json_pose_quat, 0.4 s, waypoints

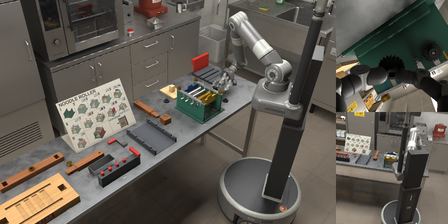R 444 -96 943, 38 84 -39, -65 54 53, 12, tips 0 -19 157, 30 96 176, 0 16 159, -30 94 176. Base. Camera 1 1775 2115, 32 -74 -59, -92 -40 1
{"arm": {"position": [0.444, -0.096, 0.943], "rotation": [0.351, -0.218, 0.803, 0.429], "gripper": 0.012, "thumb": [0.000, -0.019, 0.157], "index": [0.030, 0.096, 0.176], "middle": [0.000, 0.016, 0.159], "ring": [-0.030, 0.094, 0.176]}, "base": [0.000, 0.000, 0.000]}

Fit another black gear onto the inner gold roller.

{"arm": {"position": [0.426, -0.072, 0.954], "rotation": [0.341, -0.046, 0.731, 0.589], "gripper": 0.000, "thumb": [0.000, -0.006, 0.150], "index": [0.030, 0.095, 0.176], "middle": [0.000, -0.005, 0.147]}}
